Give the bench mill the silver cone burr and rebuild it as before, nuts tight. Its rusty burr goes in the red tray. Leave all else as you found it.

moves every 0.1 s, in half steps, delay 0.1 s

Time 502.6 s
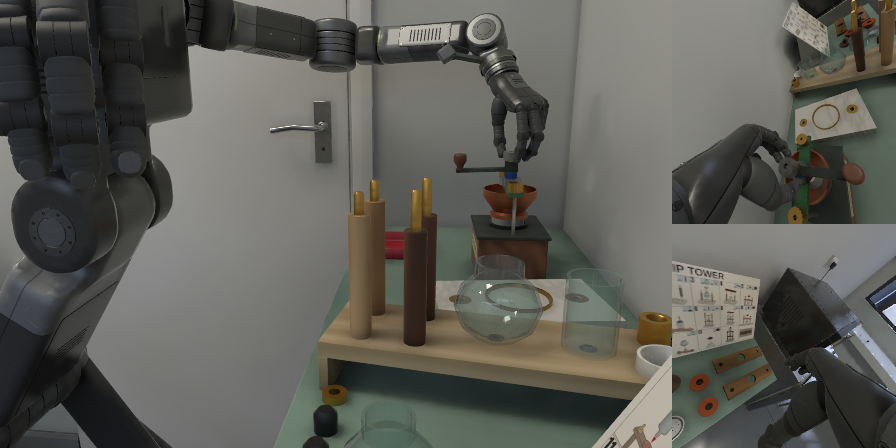C515 R472509320500600501537501407096t515488623i521606624m504606625r487607622l472604602e391484320 L576539502500600500447500585034t515478624i524429625m506428625r490459564l478460558e496491557

L498498496499408498500r500500502l501500501
L501496497498412501500
L499498498498412501500
L501498502500408500500l500501501
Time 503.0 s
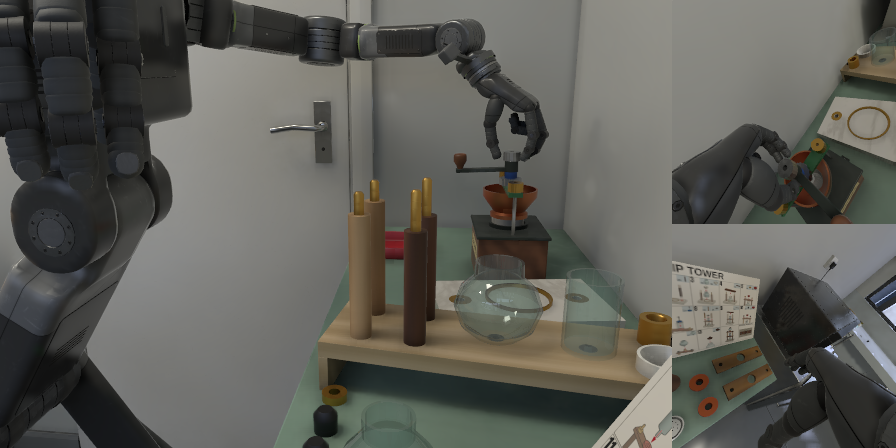C515 R472509320500600501537501407096t515488623i521606624m504606625r487607622l472604602e391484320 L576539501500600499409500541034t515478624i523429625m506428625r490459566l479460559e493488562

L500500500500400500500
L502500499500392500500
L502498499500384500500e543504437
L503498501502376499500
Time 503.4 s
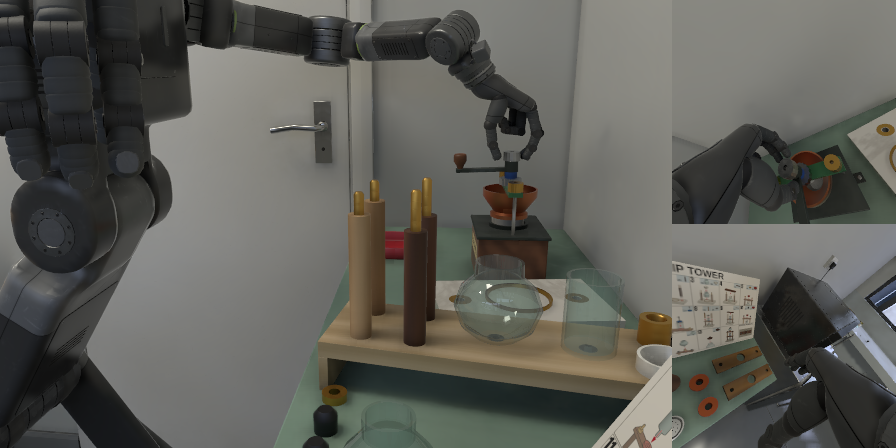C515 R472509320500600500537501407096t515488623i521606624m504606625r487607622l472604602e391484320 L576539501501600499403500475034t515478624i523429625m506428625r490459566l479461560e498489555

L503498501503374501500
L500500500501372502500e554506386
L498500501501372502500
L498500501501376502500
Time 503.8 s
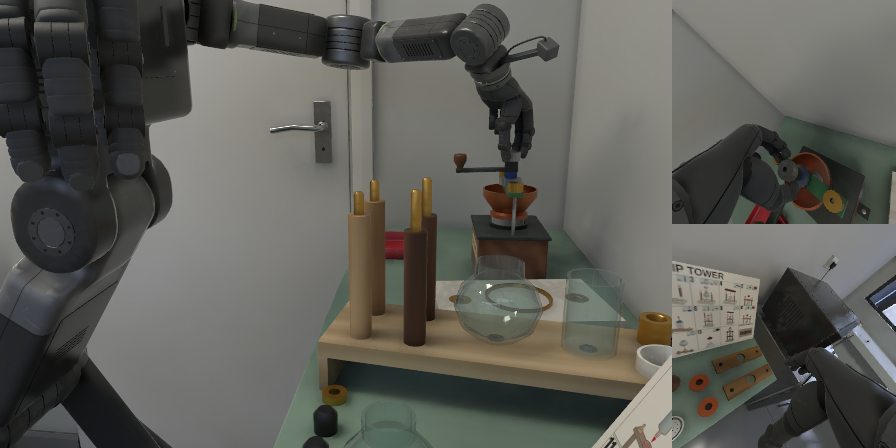C515 R472509320500600501537501407096t515488623i521606624m504606625r487607622l472604602e391484320 L576539501501600500451501413034t515478624i523429625m506428625r490459566l479461560e508490535

L498500501501394502500
L496500502501418502500t500497500i500503500m501503500
L496500502501452502500t500496500i500504500m501504500
L497498504500478500500t500496500i500504500
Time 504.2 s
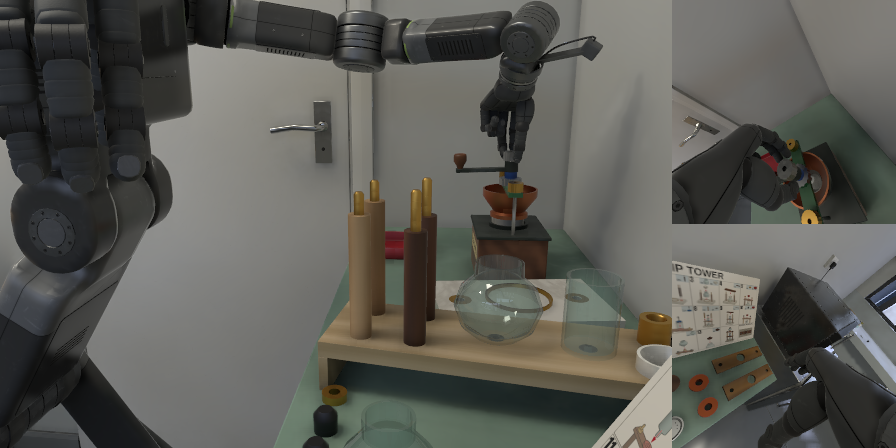C515 R472509319500600501537501407096t515488623i521606624m504606625r487607622l472604602e391484320 L576539500500600501506501400030t515476624i523431625m506431625r490459566l479461560e512491518

L497498504500494500500t500496500i500504500m500504500
Lt500497500i500504500m500504500
Lt500497500i500504500m500504500
L498500501500508500500t500499500i500501500m499500500
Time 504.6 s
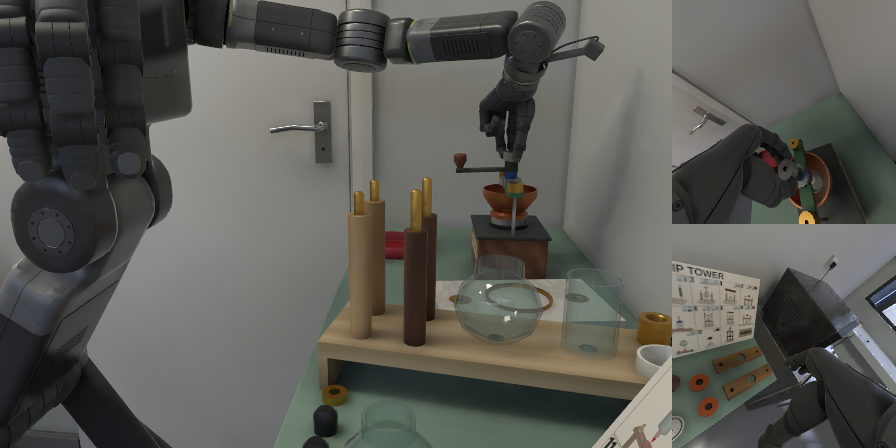C515 R472509320500600501537501407096t515488623i521606624m504606625r487607622l472604602e391484320 L576539501500600501509501400024t516473624i523435625m507434625r490459566l479461560e512491517

L498500501500534500500t501488497i499505498m499504498r500500498l500499498
L499500503500564500500t502478493i499510497m499510496r500500497l501500497e491500569
L499498503498594501500t502474491i498513496m500513495
L498498505498612501500t501479493i499511497m500511496r500500497l501499497
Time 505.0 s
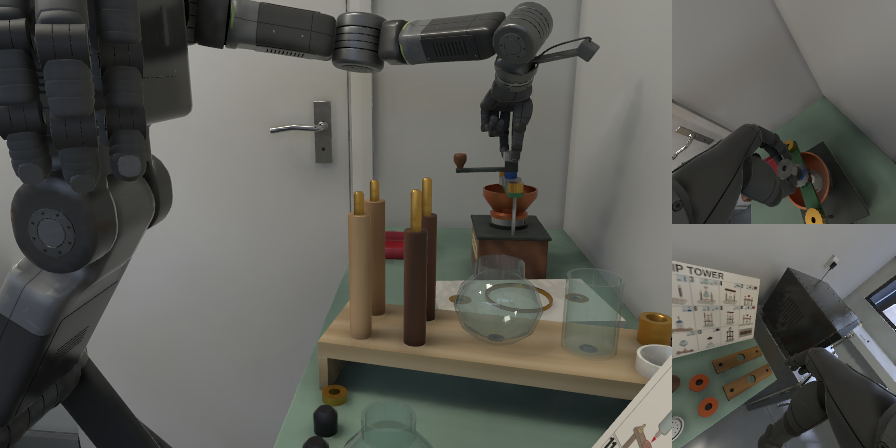C515 R472509319500600501537501407096t515488623i521606624m504606625r487607622l472604602e391484320 L576539500500600501474501403020t516470624i523436625m506435625r490459564l479461557e510491528

L498498505498624501500t501477491i498511496m500512495r500500497l501499497e460490621
L497498504500626500500t501476491
L497498504500626500500t500477491m500510496r500500497l500500498
L500498504497624499500l500500498e445490595
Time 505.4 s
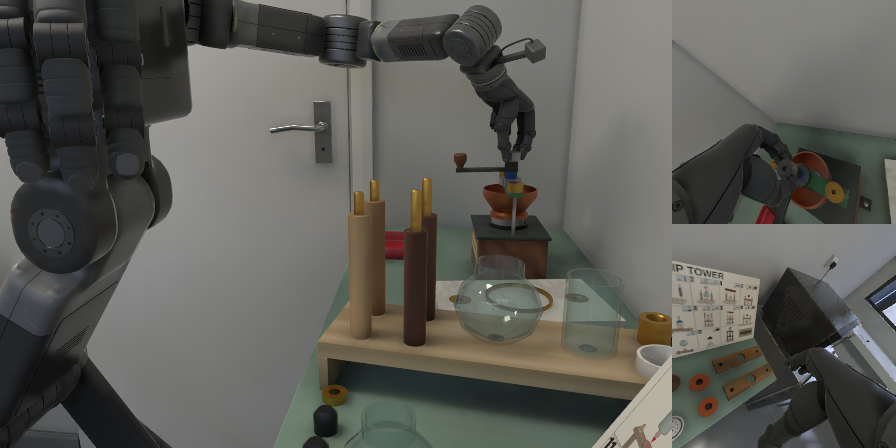C515 R472509320500600501537501407096t515488623i521606624m504606625r487607622l472604602e391484320 L576539500500600501412501453019t517470624i523436625m506435624r490459561l479460554e502490549

L500498504497622499500
L500498504497618499500t499479492i499510497r500499497l500499498e459482559
L500498504497606499500
L503496505497594499500
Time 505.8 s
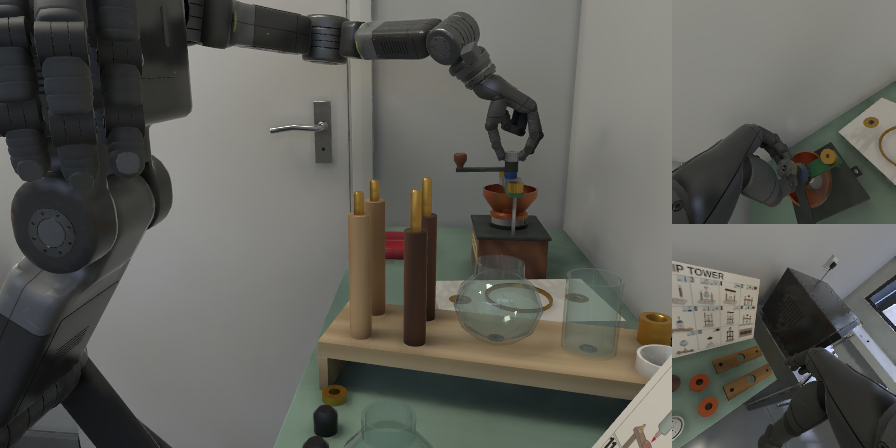C515 R472509320500600501537501407096t515488623i521606624m504606625r487607622l472604602e391484320 L576540501500600500404500527019t517469623i523436625m506435625r490459557l479459552e494487561

L503498505497586499500
L502498504500586500500r499499499l500499499
L502498504500586500500
L504498503498590501500
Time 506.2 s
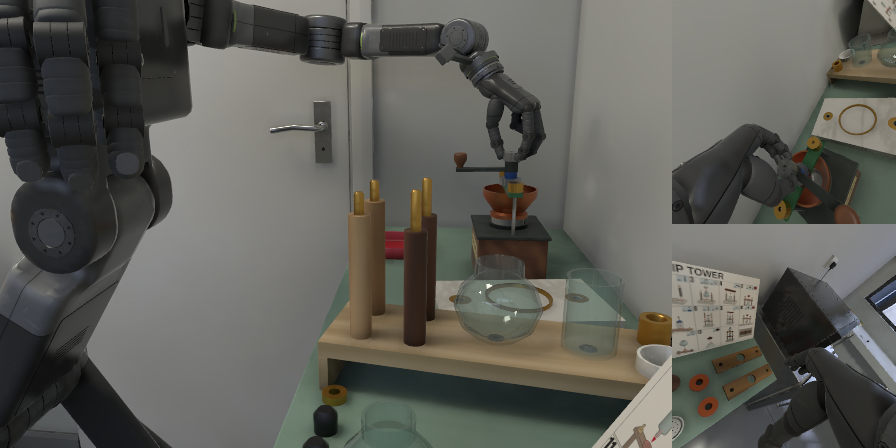C515 R472509320500600501537501407096t515488623i521606624m504606625r487607622l472604602e391484320 L576540501500600500434500575019t517469623i524436625m506435625r490458556l478458551e495489560

L504498505498596501500
L504498503498602501500
L504498503500596500500t498480493r500499499
L503498501500582500500t498485495i499508498m500508497r500499500
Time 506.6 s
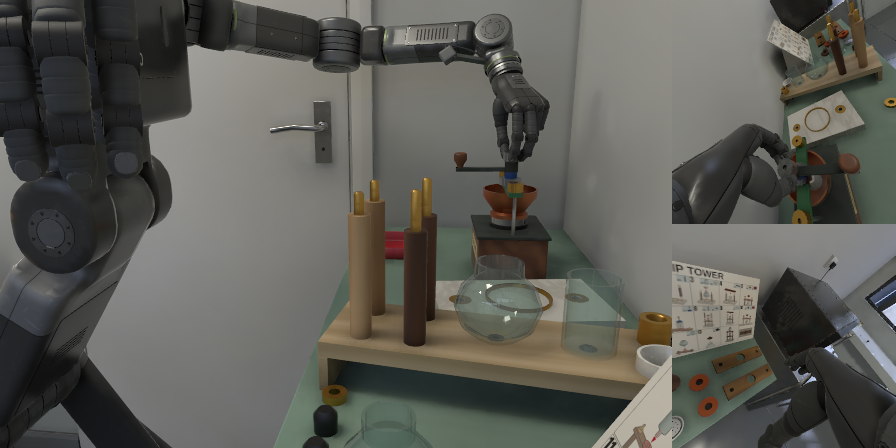C515 R472509320500600501537501407096t515488623i521606624m504606625r487607622l472604602e391484320 L576540501500600499490501600019t517469623i524436625m506435625r490458556l478458551e503491545

L501498502501554502500t499495498i500503499m500503499
L501498502501526502500t500501500i500499500m500499500r500501500
Lt500501500i500498500
Lt500501500i499498500m500498500
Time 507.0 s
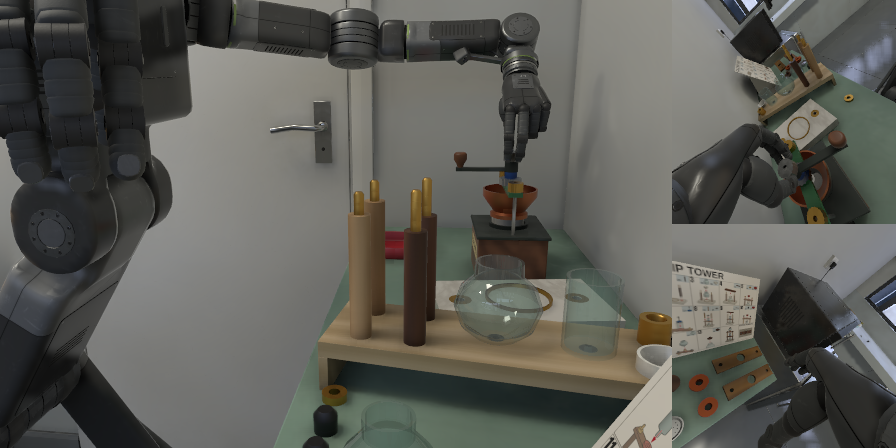C515 R472509319500600501537501407096t515488623i521606624m504606625r487607622l472604602e391484320 L576539501500600499515501599023t518472624i524434625m506433625r490458556l478458551e508489534

Lt499502500i500498500m500498500
Lt499505500i500495500m500495500r500500502l500501501
Lt498505500i500495500r500500504
L499498503500486500500m500498500r500501507l500501504
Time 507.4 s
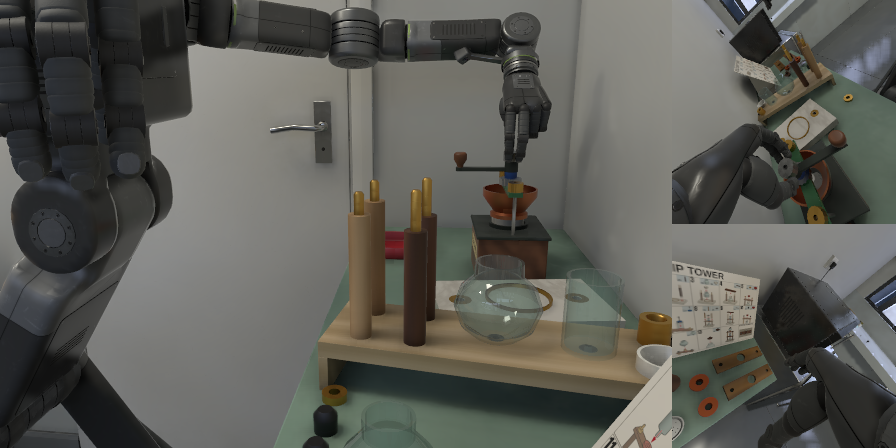C515 R472509320500600501537501407096t515488623i521606624m504606625r487607622l472604602e391484320 L576539501500600500515500599031t517475624i524429625m506429625r490458558l478459551e509489534

L499498503500460500500i500499500l501503505
L497500504500430500500t499502500r500500504l501502506e453514602
L496498502500408500500t499501501r500500502
L495498503497398499500m500499501r500500502l500499503
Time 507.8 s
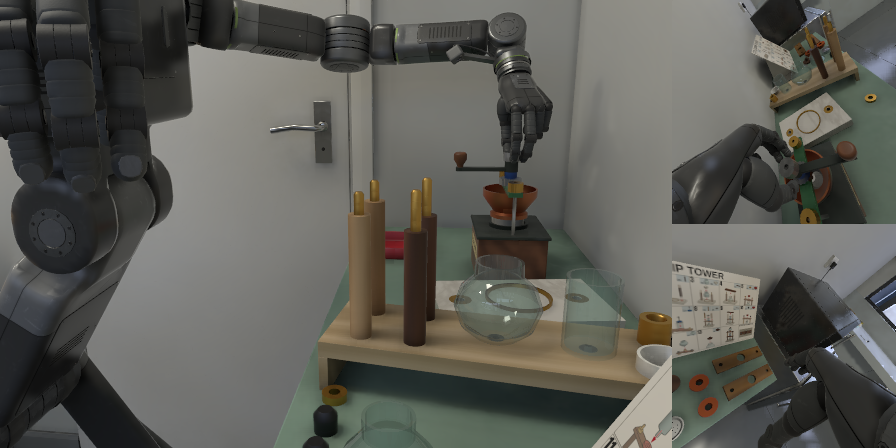C515 R472509320500600501537501407096t515488623i521606624m504606625r487607622l472604602e391484320 L577540501499600501477499597034t515478624i524428625m506429625r490459564l479461558e502491549

L496496500497400499500l500500502
L497496499497406499500r500500502
L498496496497410499500r500501501
L499498498500412500500
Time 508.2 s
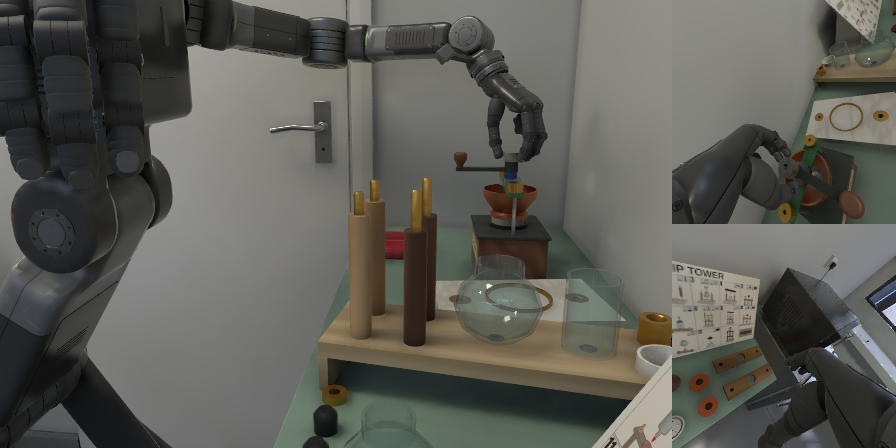C515 R472509320500600501537501407096t515488623i521606624m504606625r487607622l472604602e391484320 L576539501500600500424500565035t515478625i524428625m506428626r490459566l478461559e494489561

L499498498500414500500
L500498500500410500500
L500498500500400500500
L502498499500390500500
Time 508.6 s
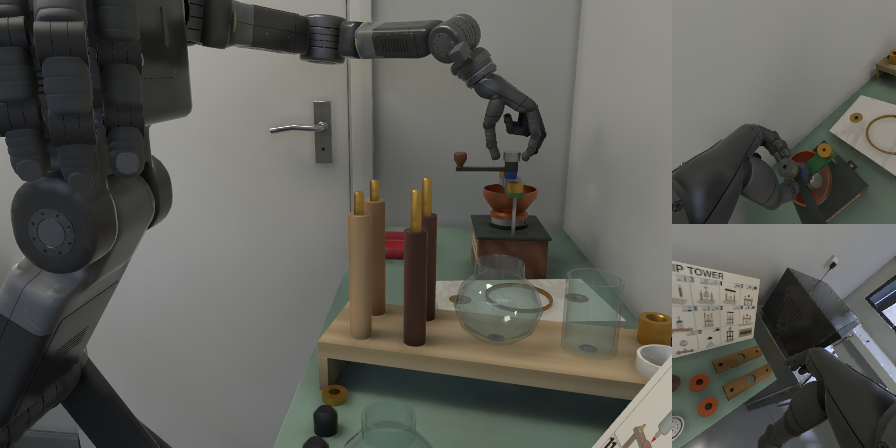C515 R472509320500600500537501407096t515488623i521606624m504606625r487607622l472604602e391484320 L576539501500600500401500512035t515478625i524428625m506428626r490460566l478461559e495488560

L502498499500382500500
L502498499500376500500e553506415
L502498499500374500500
L502498499503374501500
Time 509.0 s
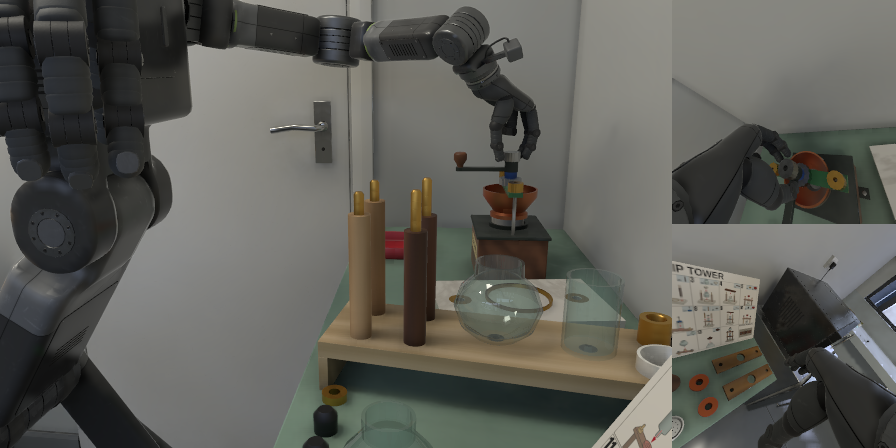C515 R472509320500600500537501407096t515488623i521606624m504606625r487607622l472604602e391484320 L576539501501600499421500439035t515478625i524428625m506428626r490460566l478461559e503490546

L500500500503374501500
L498500501501378502500e539504377
L496500502501396502500
L497500504501418502500t500496500i500503501m500505500
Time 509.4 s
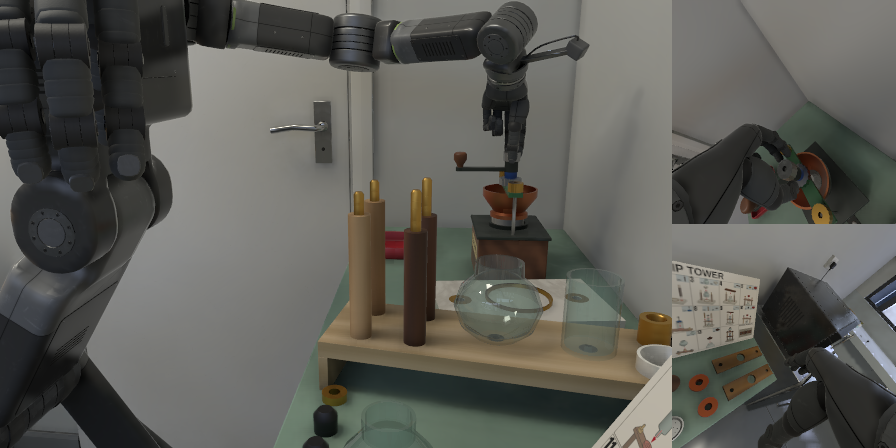C515 R472509319500600501537501407096t515488623i521606624m504606625r487607622l472604602e391484320 L576539500501600500486500401035t515478625i524428625m506428626r490460566l478461559e511491524

L497500504501452502500t500494500i500504501m500506500
L497500504500478500500i500505500m500506500
L497498504500494500500t500495500i500507500m500506500
Lt500496499i499504499m500503499
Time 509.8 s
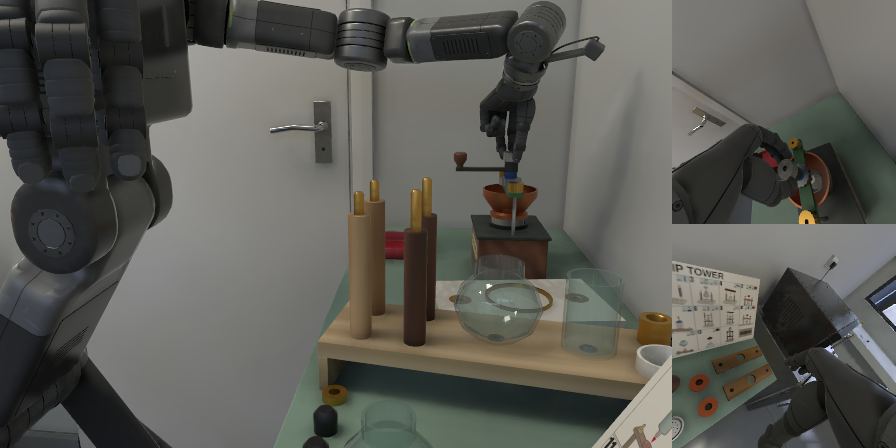C515 R472509320500600501537501407096t515488623i521606624m504606625r487607622l472604602e391484320 L576539501500600501509501400024t515473625i524434626m506434626r490460566l478461559e512491517

Lt501488496i499506498m500506497r500499498l501499498
L500500500500508500500t501483495i499507497m499507496r500500497
L498498501500532500500t501483495i499508498m499508497l501499497
L499498503500562500500t502482494i499509497m499509496r500500497
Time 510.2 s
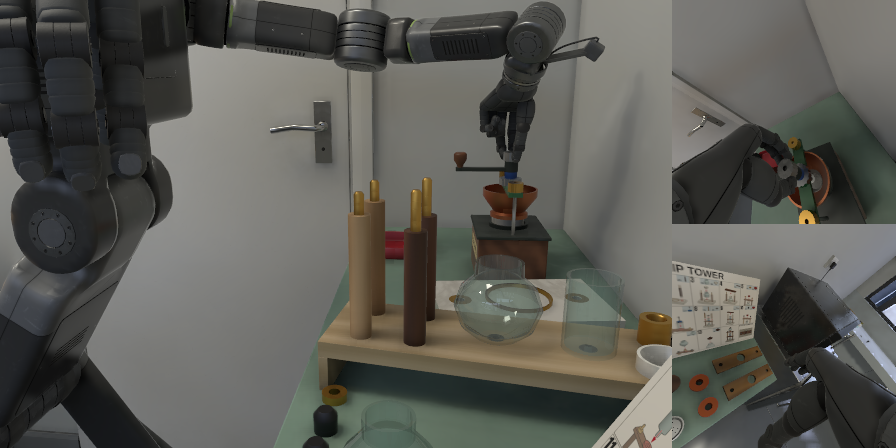C515 R472509319500600501537501407096t515488623i521606624m504606625r487607622l472604602e391484320 L576539500500600501502501400020t515470624i524435625m506435625r490460563l479460557e512491519

L497498504498594501500t502482494i498510497m500510496r500500497l500500498e479496601
L497498504498610501500t502480494i498512497m500511496l500500498
L497496504498620501500t502477492i498512497m500512496r500500497l500500498
L499496503499618498500t502474490i498514496m500513495l500499498e457488609
